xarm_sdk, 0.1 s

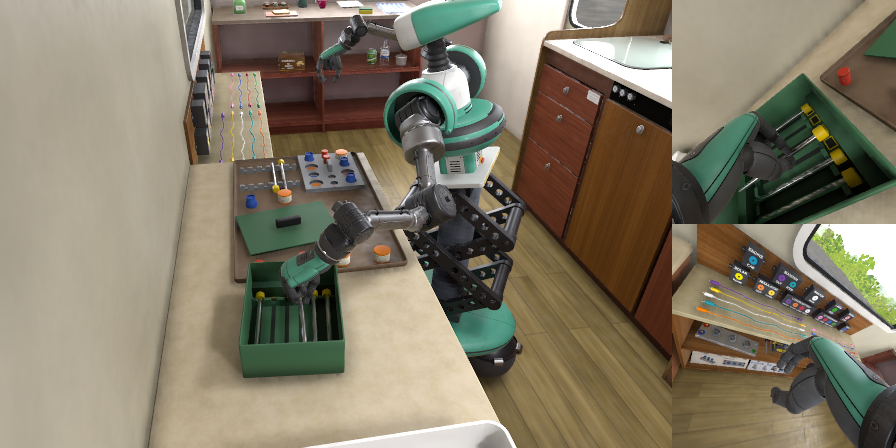R 558 -232 179, 0 1 -100, 99 17 0, 30, tips 15 25 124, 24 69 125, 7 69 125, -10 40 66, -21 39 60. L 137 803 61, 1 0 -100, -88 -48 -1, 0, tips 16 -36 125, 16 -55 126, 7 -45 63, -10 -43 56, -22 -42 51. Base. Camera -277 1524 779, 35 -77 -54, -91 -42 0
right.set_servo_cartesian([558.1, -232.5, 178.9, 179.9, -0.4, 99.9])
right.set_gripper_position(261)
right.move_thumb(15.3, 24.7, 123.9)
right.move_index(23.9, 69.5, 125.4)
right.move_middle(6.6, 69.0, 125.0)
right.move_ring(-10.0, 39.8, 66.4)
right.move_little(-21.4, 38.8, 59.8)
left.set_servo_cartesian([137.1, 802.6, 61.0, -179.4, -0.3, -61.3])
left.set_gripper_position(0)
left.move_thumb(16.4, -36.1, 124.6)
left.move_index(16.1, -54.9, 126.0)
left.move_middle(6.6, -45.1, 62.5)
left.move_ring(-9.9, -42.6, 56.0)
left.move_little(-22.1, -42.0, 50.9)
base.move(0.0, 0.0, 0.0)

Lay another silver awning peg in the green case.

right.set_servo_cartesian([558.1, -232.8, 178.9, 179.9, -0.4, 99.9])
right.set_gripper_position(263)
right.move_thumb(15.4, 24.4, 124.0)
right.move_index(23.9, 69.4, 125.4)
right.move_middle(6.6, 68.5, 124.5)
right.move_ring(-10.0, 39.8, 66.5)
right.move_little(-21.2, 38.8, 59.8)
left.set_servo_cartesian([137.3, 802.6, 54.3, -179.3, -0.1, -61.5])
left.move_thumb(17.0, -46.3, 121.6)
left.move_index(17.9, -44.9, 122.2)
left.move_middle(6.6, -45.0, 63.2)
left.move_ring(-10.0, -42.4, 55.8)
left.move_little(-21.7, -41.6, 51.4)
base.move(-0.1, -0.1, 0.0)
